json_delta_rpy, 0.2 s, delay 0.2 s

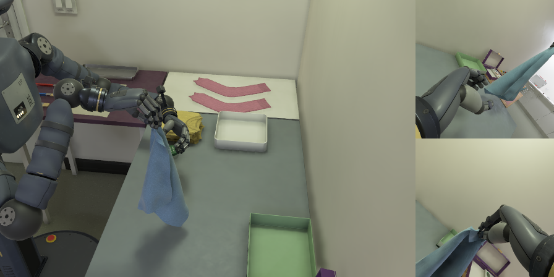R 575 -139 442, 62 1 -79, 77 23 60, 0, tips 14 37 126, 22 51 126, 4 52 128, -13 47 122, -28 49 109. L 562 71 201, -21 -95 -21, -97 23 -6, 40, tips 15 -20 124, 21 -74 125, 4 -75 125, -13 -74 122, -28 -76 109. Base. Camera 801 -986 1042, -8 79 -60, 99 11 1

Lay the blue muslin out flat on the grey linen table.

{"left": {"position": {"x": 1.0, "y": -29.1, "z": -4.3}, "rotation": {"roll": -4.8, "pitch": 2.0, "yaw": -0.6}}}
